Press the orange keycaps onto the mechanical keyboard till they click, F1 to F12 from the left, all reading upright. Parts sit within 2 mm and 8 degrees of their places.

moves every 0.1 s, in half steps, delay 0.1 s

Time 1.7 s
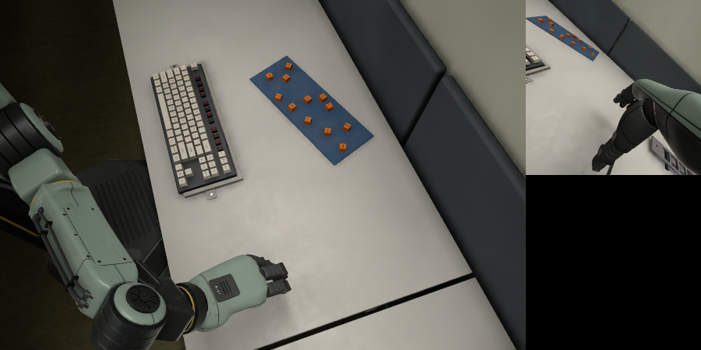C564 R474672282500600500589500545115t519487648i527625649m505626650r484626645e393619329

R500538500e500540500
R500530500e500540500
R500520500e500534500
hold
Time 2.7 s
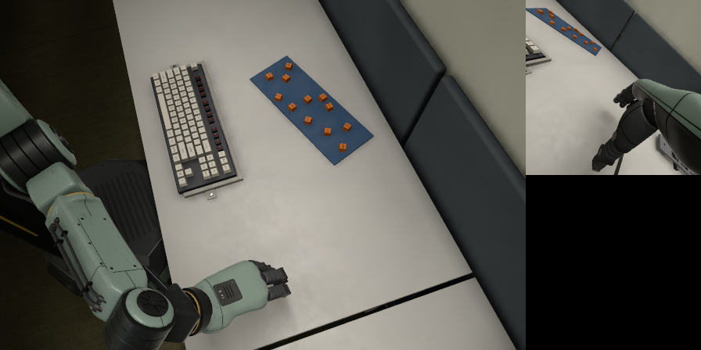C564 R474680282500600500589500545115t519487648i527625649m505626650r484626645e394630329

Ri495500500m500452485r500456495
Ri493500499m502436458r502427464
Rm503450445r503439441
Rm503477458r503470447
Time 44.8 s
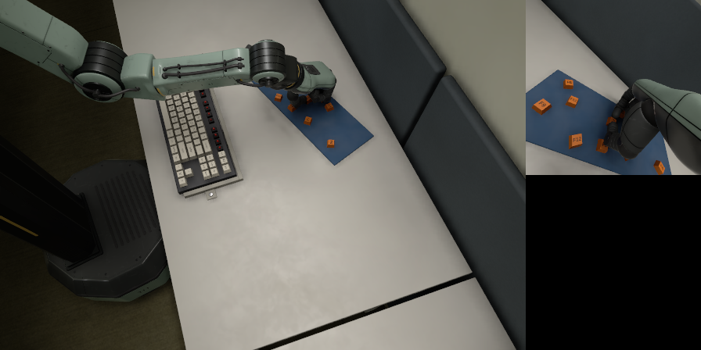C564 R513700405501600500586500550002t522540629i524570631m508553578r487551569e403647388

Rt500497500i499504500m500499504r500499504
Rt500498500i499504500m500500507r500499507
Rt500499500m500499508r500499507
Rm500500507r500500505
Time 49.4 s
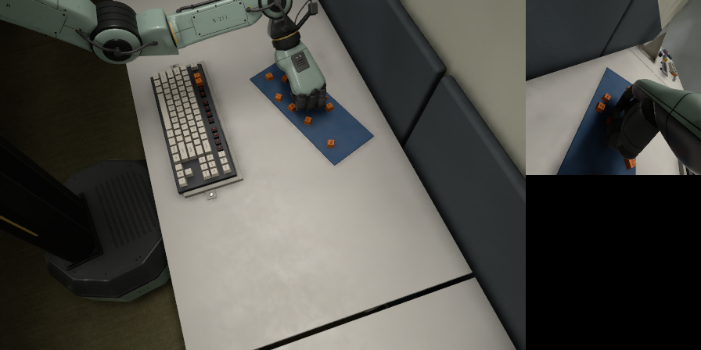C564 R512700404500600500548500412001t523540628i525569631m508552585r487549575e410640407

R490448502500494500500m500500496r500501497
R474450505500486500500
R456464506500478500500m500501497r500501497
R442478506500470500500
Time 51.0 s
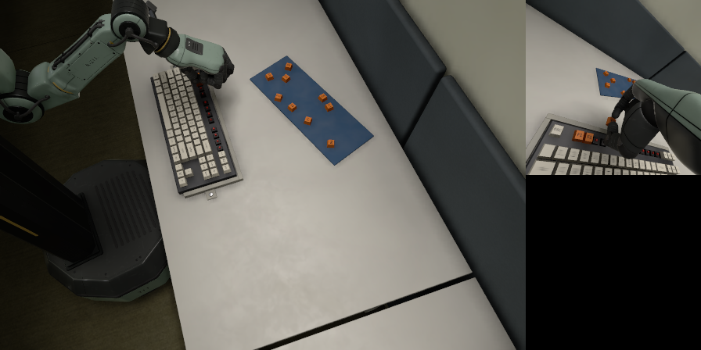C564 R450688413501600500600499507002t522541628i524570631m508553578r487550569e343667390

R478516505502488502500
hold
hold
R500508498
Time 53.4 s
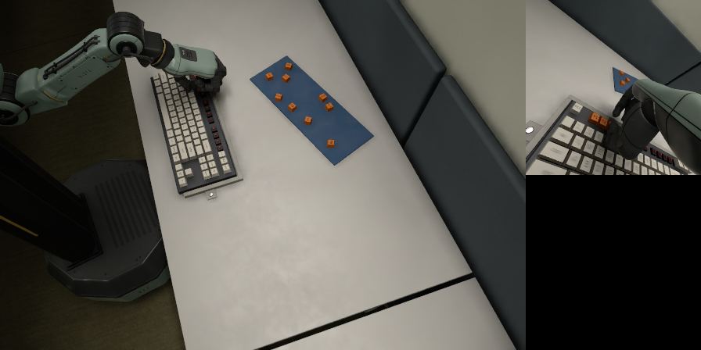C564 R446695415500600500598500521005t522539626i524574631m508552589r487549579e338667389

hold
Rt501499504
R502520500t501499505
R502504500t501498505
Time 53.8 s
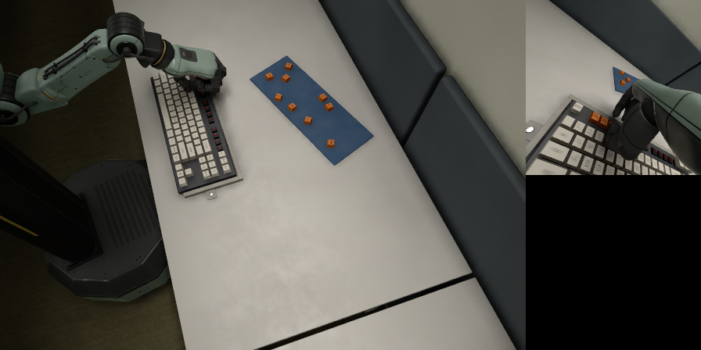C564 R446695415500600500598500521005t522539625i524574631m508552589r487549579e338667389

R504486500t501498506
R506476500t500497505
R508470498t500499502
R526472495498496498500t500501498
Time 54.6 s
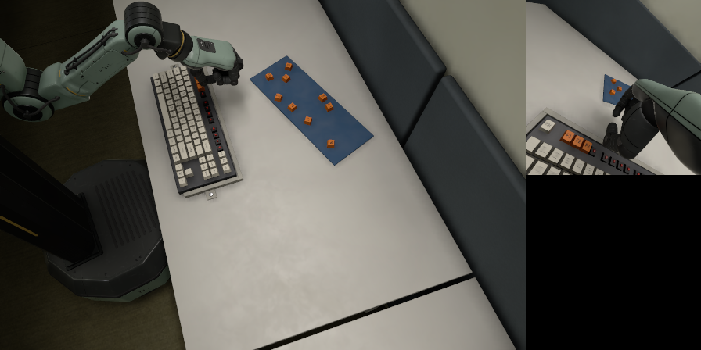C564 R461687412500600498596500528006t523538629i524574631m508552589r487549579e352667391

R623494480496486498500r500500501
R627498480496486496500
R627500480498486496500
R617504482498486496500
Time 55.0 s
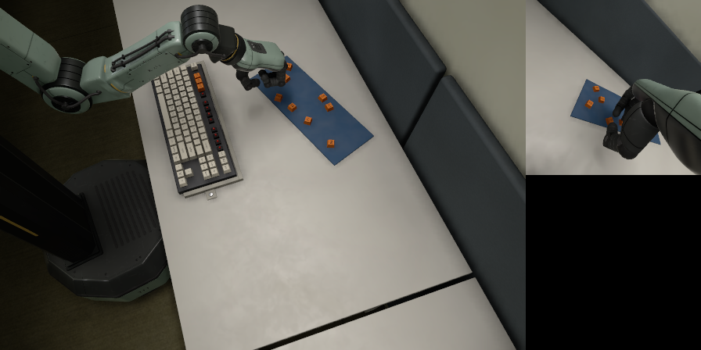C564 R488687408501600496592501538005t523538629i524574631m508552589r487549580e378661391

R609508482496486494500
R599514483496488494500
R588518485498490494500
R570526490498492496500
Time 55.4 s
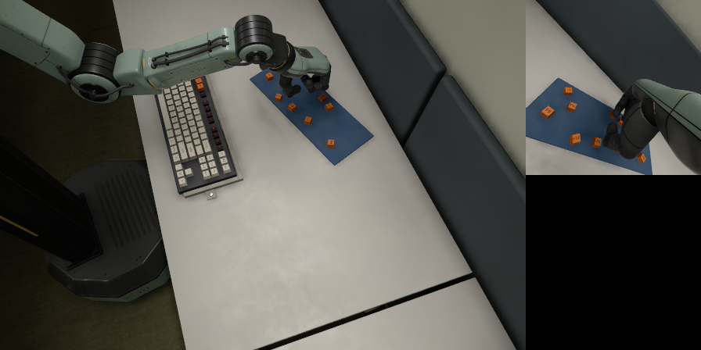C564 R512689404503600493588501547006t523538629i524574631m508552589r487549580e400650390

R546534494500494496500
R524528497
R508514498
hold
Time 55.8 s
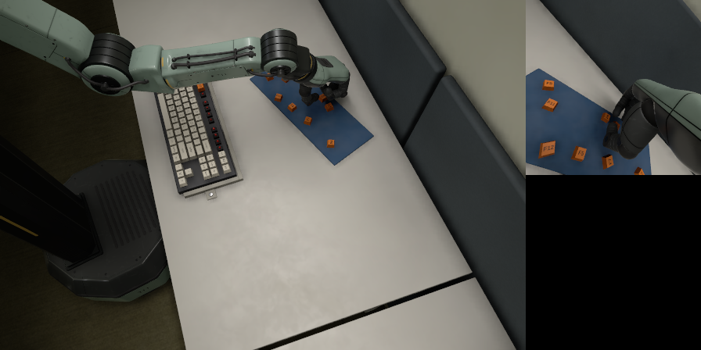C564 R521695402504600493586500551006t523538629i524574631m508552589r487549580e409643388

R498502500
hold
hold
R506510514
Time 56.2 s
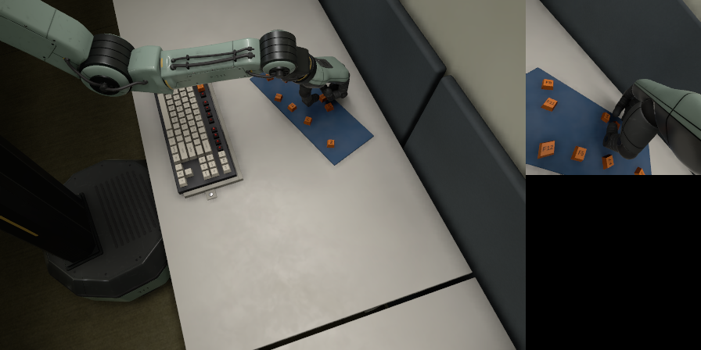C564 R521695402505600493586499550006t523538629i524574631m508552589r487549580e409643388

R511518524
R511520520
R506520510t499501500i500497500
R502512502t500504500i501494500
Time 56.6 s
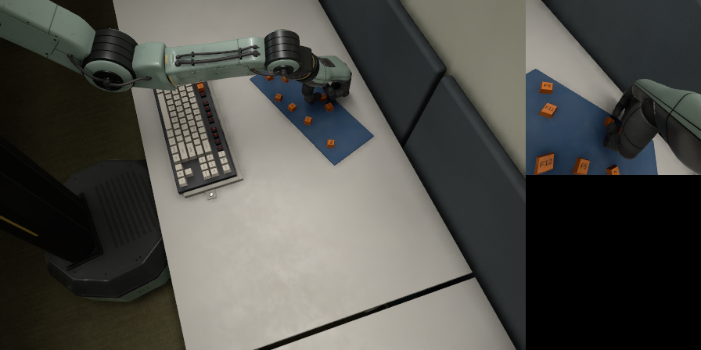C564 R523699406505600493586499550005t523538629i524574631m508552589r487549580e410641390

R500504500
R500502500t500504500i501494500
Rt500499499i500498499
Rt500502498i500497497m500500499r500500498
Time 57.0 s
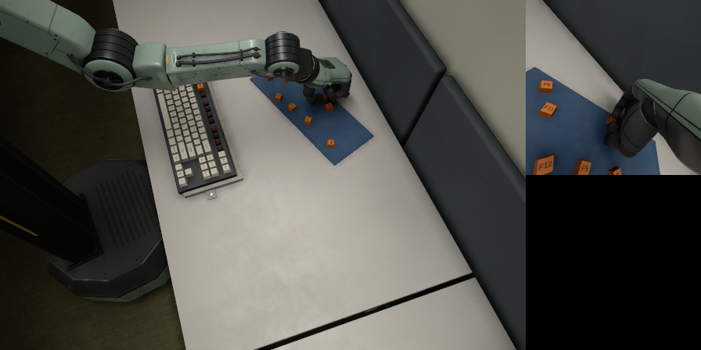C564 R523699406505600493586499550001t522541630i524569632m508552589r487549580e411641390

Ri501496497m500500496r500500496
Rt501504499
Rm500500496r500500496
R498496500t500504499m500500496r500500497
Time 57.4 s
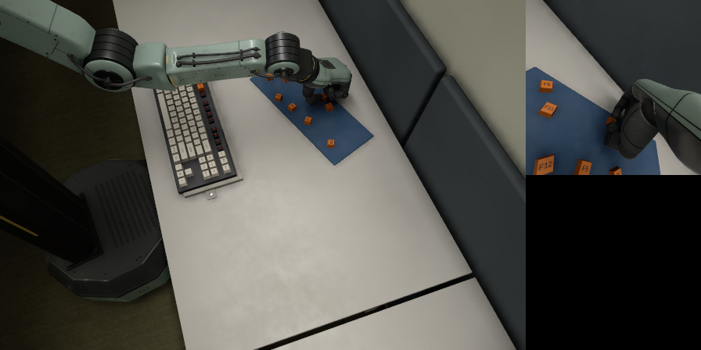C564 R523700406505600493586499550001t522540628i525569631m508552585r487549576e411641390

R498490500498502500500m500500496r500500497
R500488500500508500500m500500496r500500497
R500492500500518500500
R500498498500530500500m500501497r500501497
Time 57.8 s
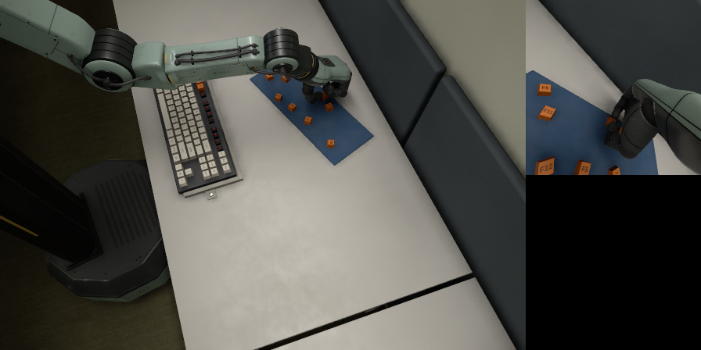C564 R523698406505600493589499546001t522540629i525569631m508552580r487549572e410642390

R500498500500540500500
R500498500500548500500
R500500500498552500500t501504498r500501499
R498502500498550500500
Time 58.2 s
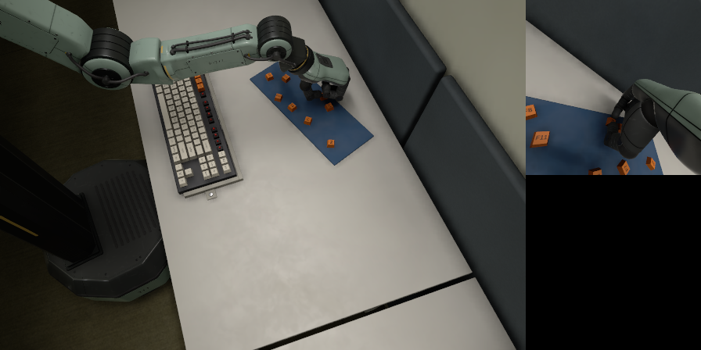C564 R523698405502600492599499516001t522540629i525569631m508553578r487550570e407644394

R500502500498544500500
R500504500498534500500
R500504500498522498500
R498506500498510500500
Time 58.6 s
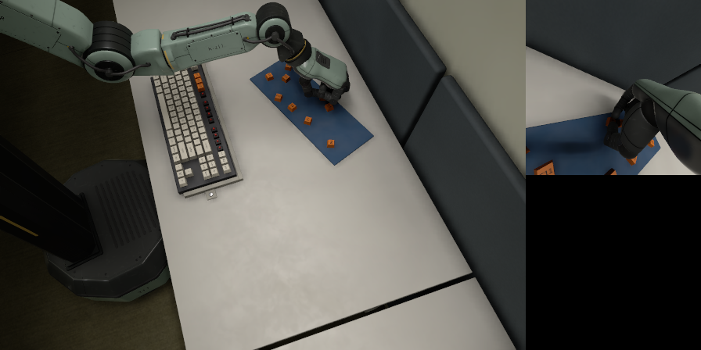C564 R523698405499600492599499486001t522540629i525569631m508553578r487550569e407644398

R498506500
R500504500500500500500t500502499i500498499
Rt500500501i500499500
R500502500t500499500i500501500
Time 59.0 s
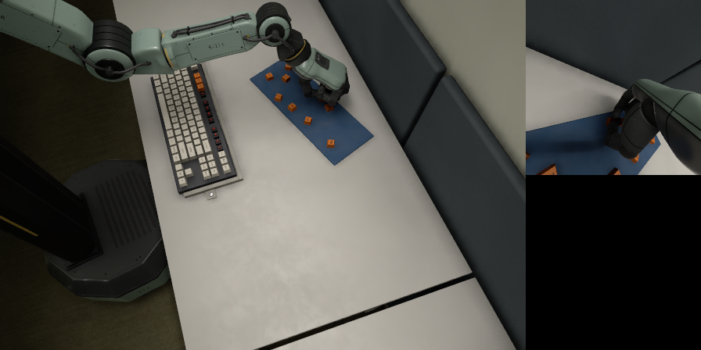C564 R522699405499600491599499483001t522540629i525569631m508553578r487550569e407644399

hold
Rt500498500i500502500
Rt500498500i500502500
Rt500498500i499504500m500499505r500499505
Rt500499500m500500507r500499507
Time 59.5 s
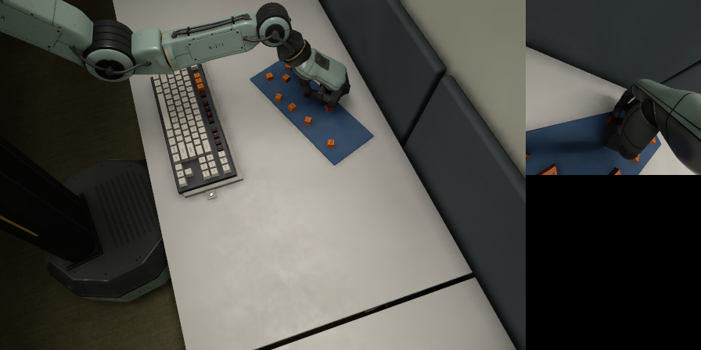C564 R523700405499600491599499483004t522538629i525571631m508553578r487550569e407644399

Rm500499508r500499507
Rm500500506r500499505
Rt500501500m500500504r500499503
Rm500500503r500499502
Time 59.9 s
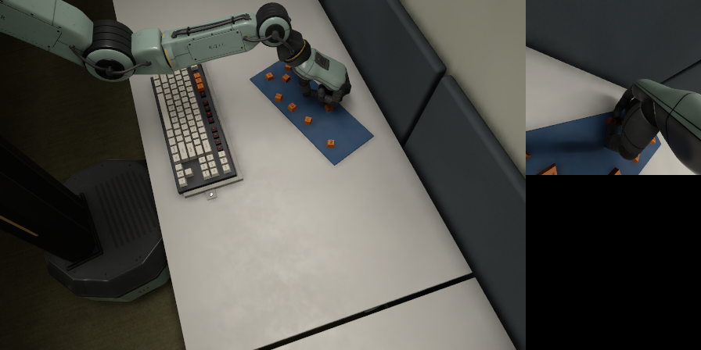C564 R523700405499600491599499483006t522538629i524574631m508552587r487549578e407644399

hold
Rr500500501
hold
R500496500
R500486500
R500482500500498500500
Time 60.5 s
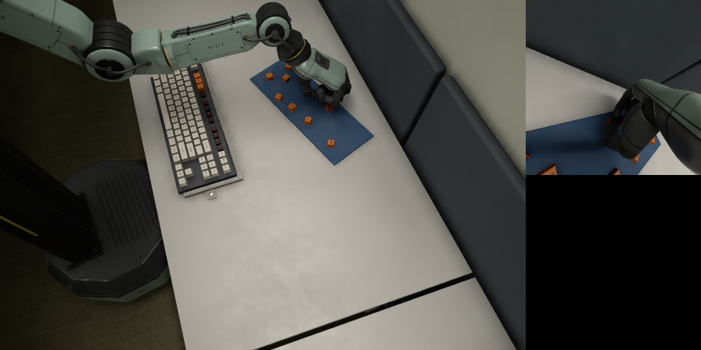C564 R523699405499600491599499483005t522539629i524574631m508552589r487548580e407644399

R500486500498492500500
R500490500496480500500
R502492498494468500500
R502494498494458500500
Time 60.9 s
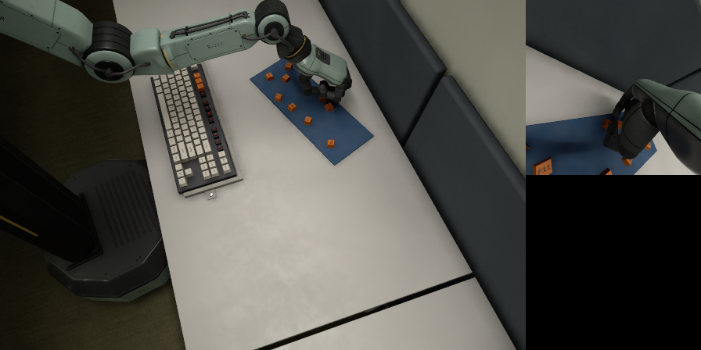C564 R523696405500599489600499494005t522539629i524574631m508552589r487548580e407644398

R502496498494450498500
R502498496492444498500
R502498496492442496500
R502498498492442496500
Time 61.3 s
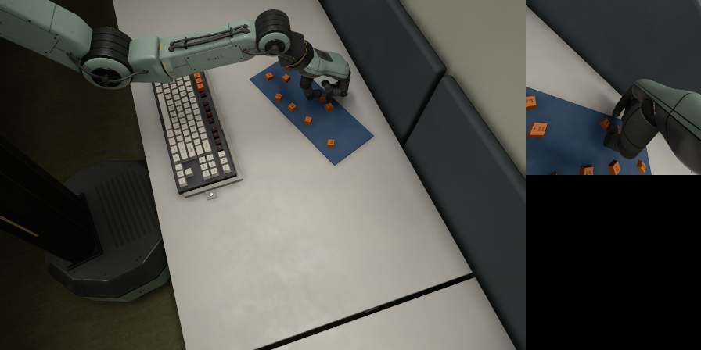C564 R523695404507598484594499533005t522539629i524574631m508552589r487548580e407644394

R500500498494442496500
R500500496494442494500
R500500496494440494500
R502498496496440494500
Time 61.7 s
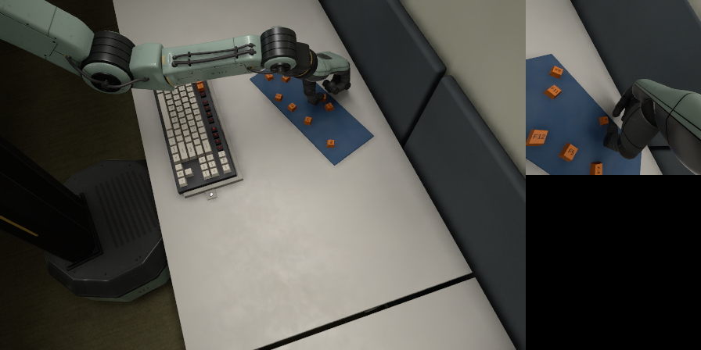C564 R524695404518597483571499571005t522539629i524574631m508552589r487548580e409643390

R500498496498442492500
R500498496498442492500
R500498496498448494500
R500496496500458494500
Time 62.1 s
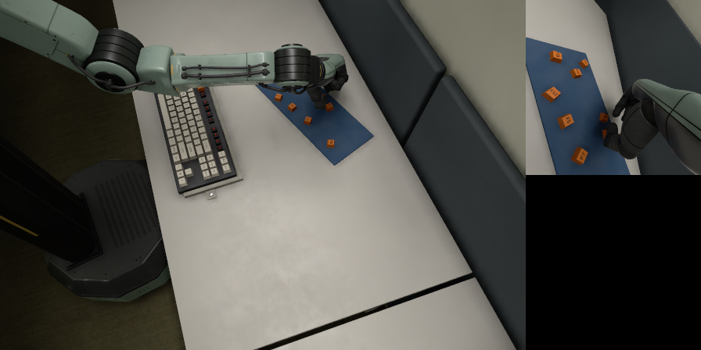C564 R525695403530595491533498594005t522539629i524574631m508552589r487548580e415637385

R498498498500472496500
R500498498500484498500
hold
hold
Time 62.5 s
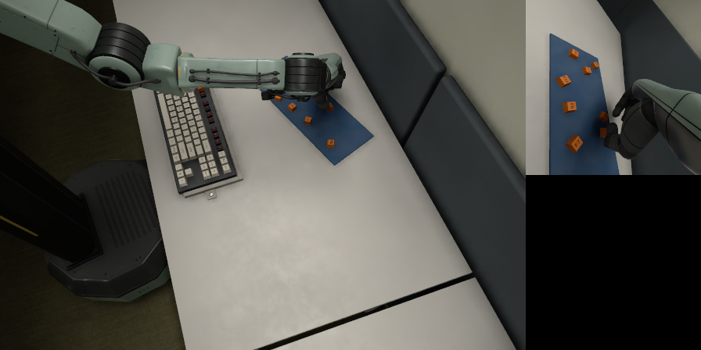C564 R525694403535594497514498599005t522539629i524574631m508552589r487548580e420631382

hold
R492512512500498500500
R489522522500496500500
R493524518
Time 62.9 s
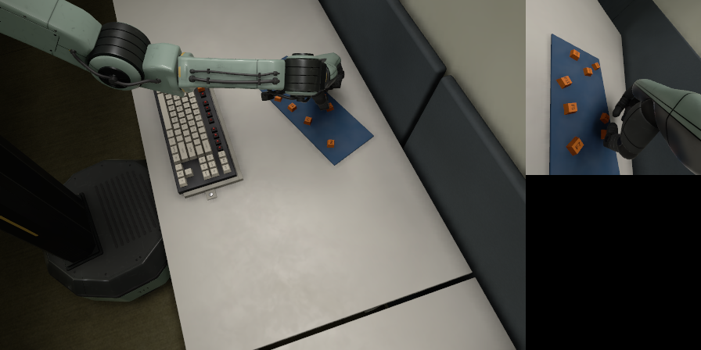C564 R524696405534594497513498599005t522539629i524574631m508552589r487548580e420631383

R498518508t500501500i500498500
R500512502t500504500i501494500
R500506500
Rt500504500i501494500
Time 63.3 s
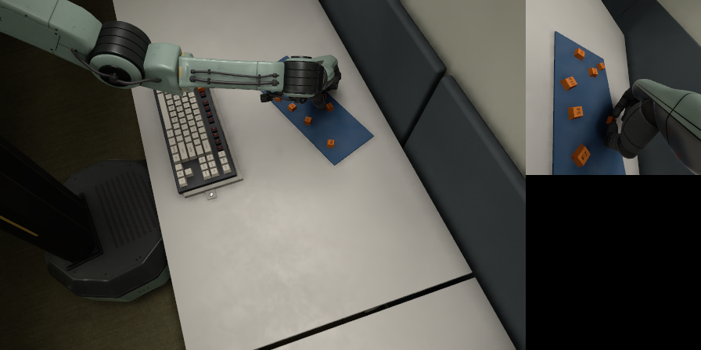C564 R523700407534594498513498599001t522541629i524571631m508552589r487548580e420632384

Rt500500499i500498499
Rt500502498i500497497m500501498r500500498
Ri501496497m500499496r500500496
R500496500t501505498m500500496
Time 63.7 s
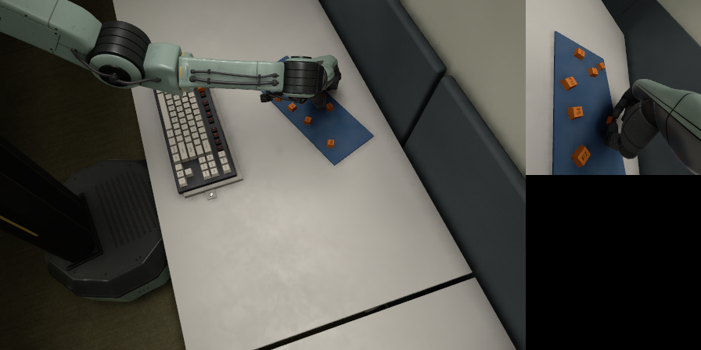C564 R523700407534594498513498599001t522540629i524570631m508552588r487548579e420632384

R500474500m500500496r500500496
R496452500m500500496r500500497
R484452501500506500500t500504498i500495498m500500496r500500497
R470464501500514502500m500500496r500501497
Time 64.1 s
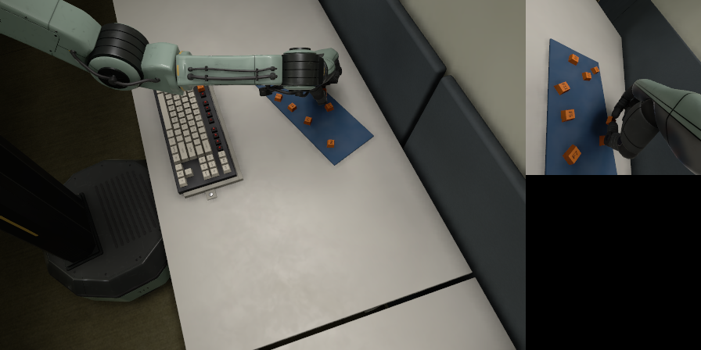C564 R523692407535594497514498599001t522541629i525570631m508552583r487548574e419633384

R458474503500518502500
R450482504498522500500m500501497r500501498
R444490504500524500500
R442492504500524502500r500501498
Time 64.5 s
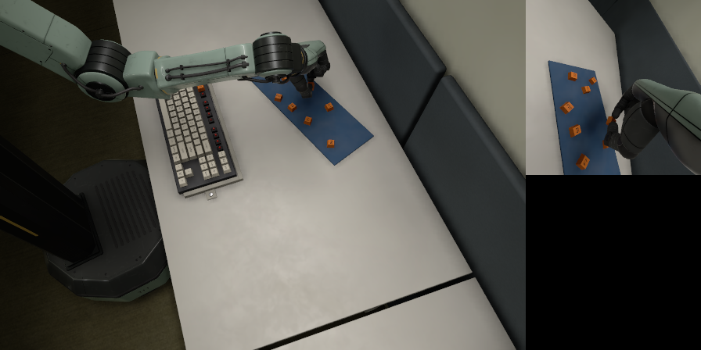C564 R513687407534594492528498596001t522540629i524569631m508553579r487549571e407644386

R436494504500528502500
R426498505500534500500
R418502505500536500500
R412500505500538502500
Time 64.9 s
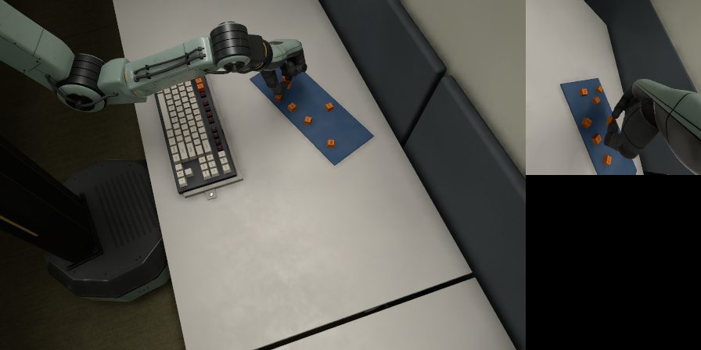C564 R498686407531594485550498587001t522540629i524569631m508553578r487550569e390656388

R400502506498544502500
R388504506498550502500
R380506506498554500500
R376508506498554500500
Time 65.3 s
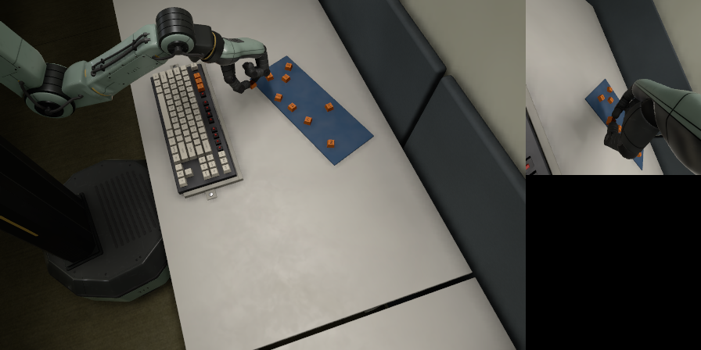C564 R475686408523594475576498565001t522540629i524569631m508553578r487550569e366665391

R382512506500552502500
R396514504500546502500
R422518503498536502500
R450522502498524502500
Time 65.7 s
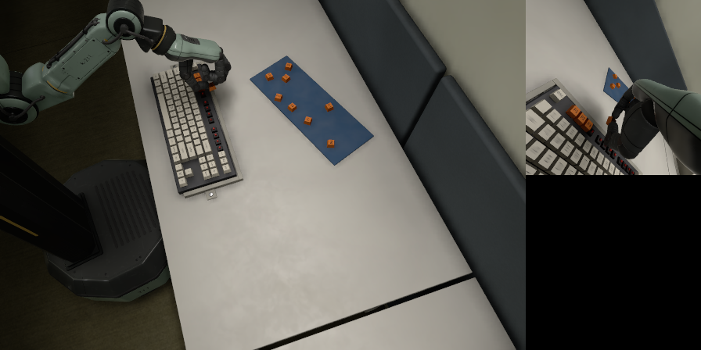C564 R450688409513594469594497533001t522540629i524569631m508553578r487550569e342667390

R474518503498512502500
R490510502
hold
hold
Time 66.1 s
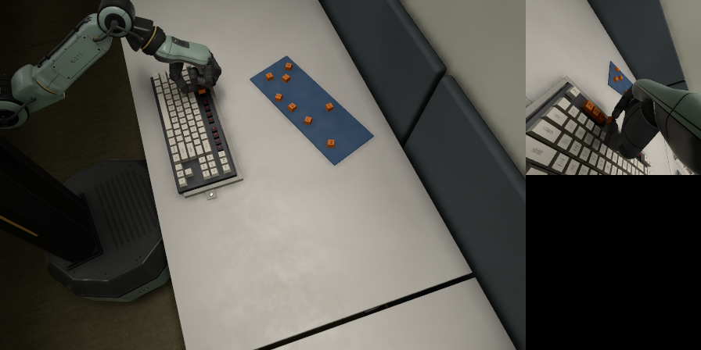C564 R445691409510594467597498525001t522540629i524569631m508553578r487550569e336667387

hold
R500506502
R500514502t501503499i501497499
R500514502t500501500i500499500
R500510502t500499500i500501500
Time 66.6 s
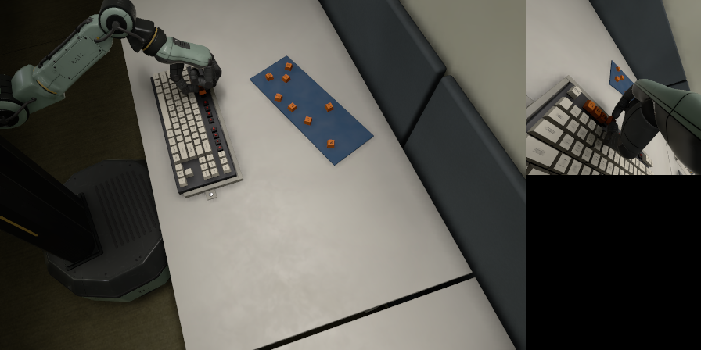C564 R445693409510594467597499525001t522540629i524569631m508553578r487550569e336667387

R500506500
Rt500498500i500502500m500500501r500500501
Rt500496500i499505500m500499505r500499504
hold
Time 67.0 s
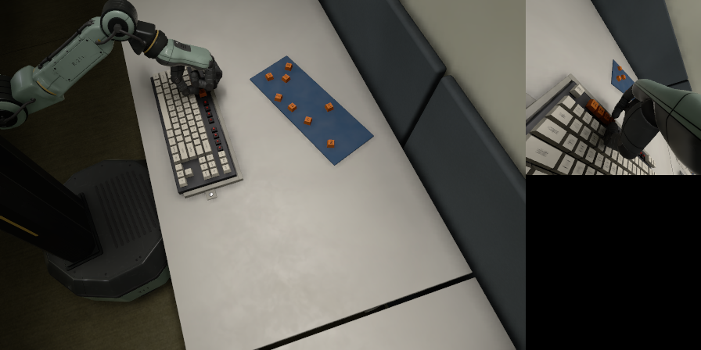C564 R445694409510594467597499525003t522540629i524570631m508553578r487550569e336667387

hold
Rt500497500
R500500500502500500500
R500492500510502502500t500498501
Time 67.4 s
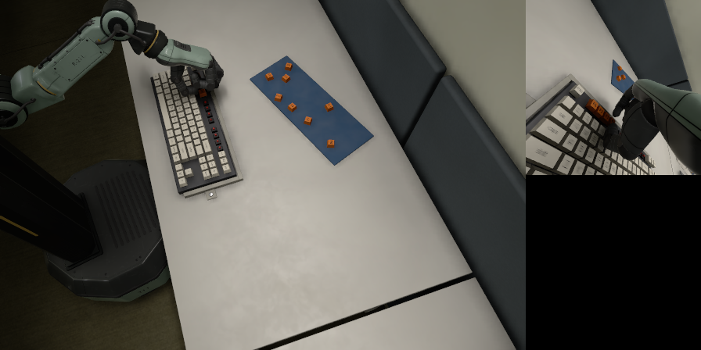C564 R445694409510594467597499525007t522537628i524575631m508552583r487549573e336667387

R502484498520502505500
R510488496534504511500t500500501m500500501r500500501
R516498495549504514500t500502500i500500499m500500504r500499504
R514508498540504511500t500503499m500500505r500499505
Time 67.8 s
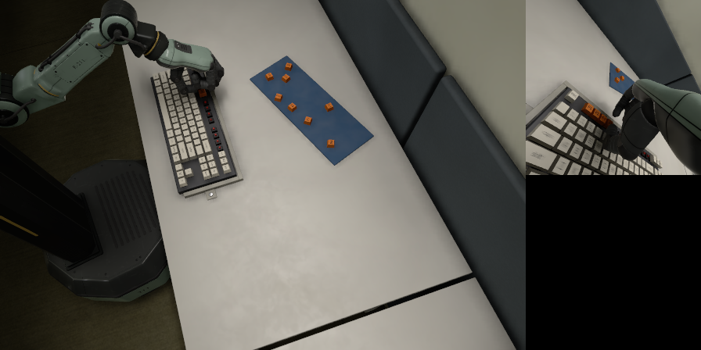C564 R446692410505598482597499523009t522535629i524575631m508552583r487549573e337667388

R508514500r500499504
R500520500m499501503r500500503
R498524500500500500500t500501500
R500526500t501500502
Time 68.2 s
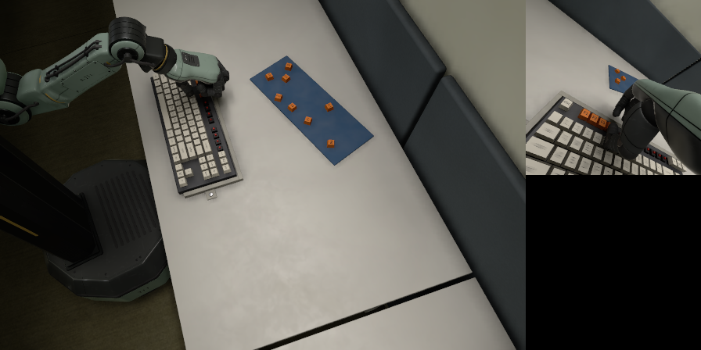C564 R448694410500600500598500522006t522538627i524575630m508552588r487548579e339667389

hold
hold
R502502502
R502484502t501499504
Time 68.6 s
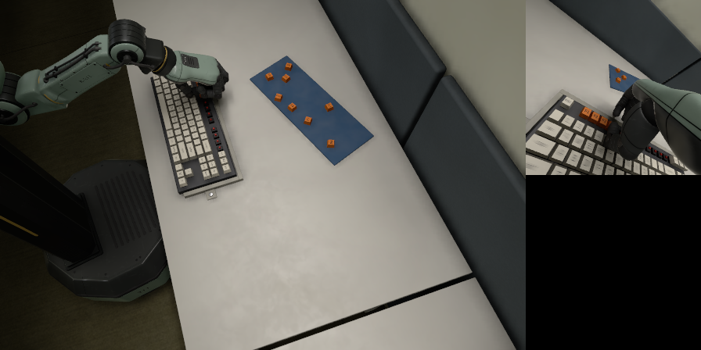C564 R447695410500600500598500522006t522539626i524575630m508553589r487548579e339667389

R504474500t501498504
R508468498500498500500t500500501
R524472493500494500500
R548478488500490500500t500501499
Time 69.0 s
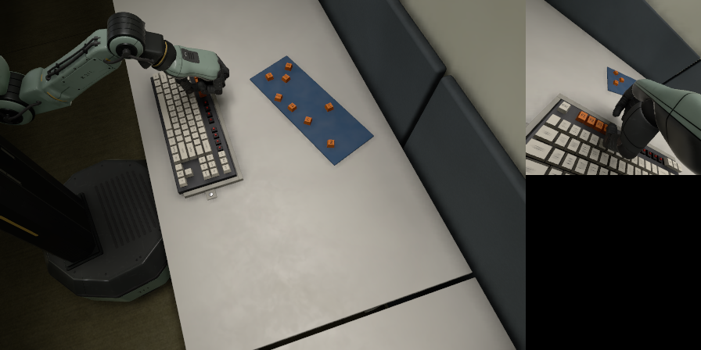C564 R448690410500600500598500522007t523538630i524575630m508553589r487548579e342667390

R573486481500484500500
R593488475500480500500t500500499
R605492470500478500500
R611498470500476500500
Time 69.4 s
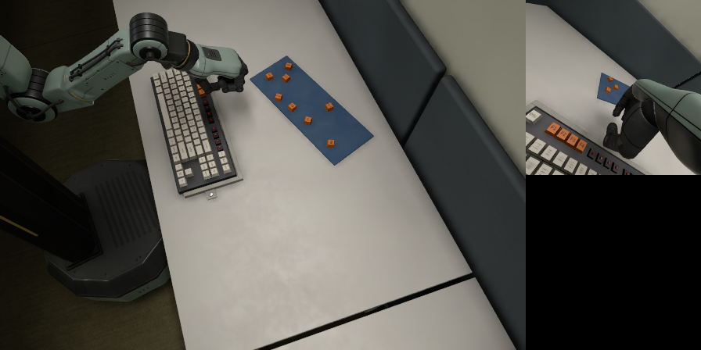C564 R463687406500600500594500533006t522538629i524575630m508553589r487548579e359666390

R611504470500476498500
R607510472500476498500
R593516475500480498500
R579522479500484498500
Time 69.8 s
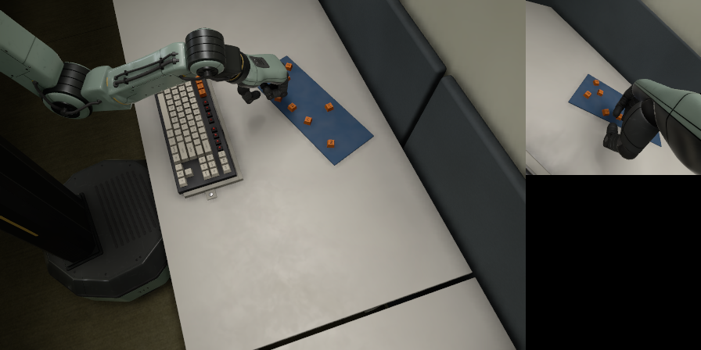C564 R488688400499600500586501550006t522538629i524575630m508553589r487548579e384659386

R556530486500488496500
R534534493500492496500
R514524498
hold
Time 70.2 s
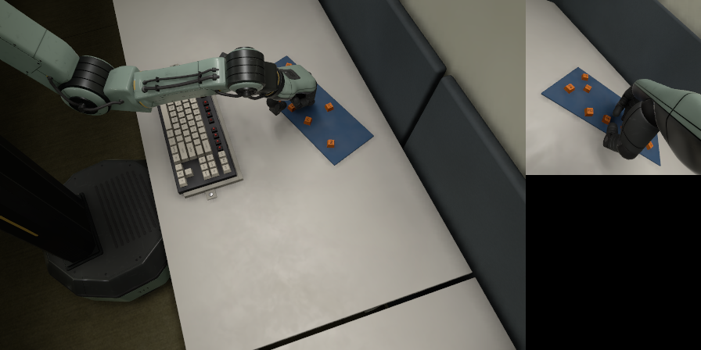C564 R501694396499600500581501559006t522538629i524575630m508553589r487548579e396652384

R498502500
hold
hold
hold
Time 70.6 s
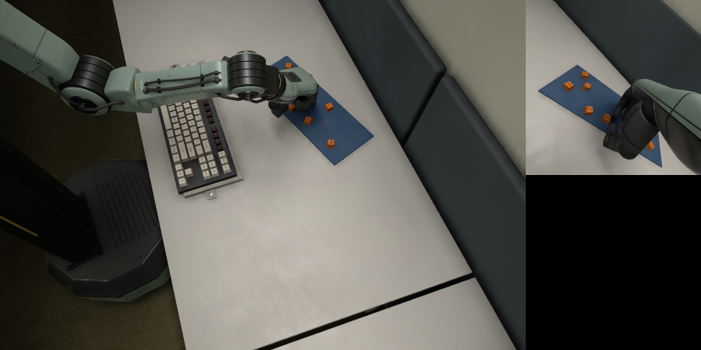C564 R501695396500600500581500559006t522538629i524575630m508553589r487548579e396652384

R506510512
R511520522
R509522518
R504520508t500501500i500498500
